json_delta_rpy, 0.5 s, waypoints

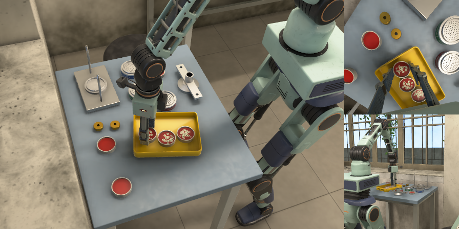R 545 68 35, 0 0 -100, -53 -85 0, 53. Base. Camera 733 699 929, -24 -58 -78, -95 32 5

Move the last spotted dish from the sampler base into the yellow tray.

{"arm": {"position": {"x": 0.0, "y": 0.1, "z": -2.7}, "rotation": {"roll": 0.0, "pitch": -0.1, "yaw": -0.1}, "grip": 0.49}, "base": {"forward": -0.1, "left": 0.1, "turn_left": 0.0}}
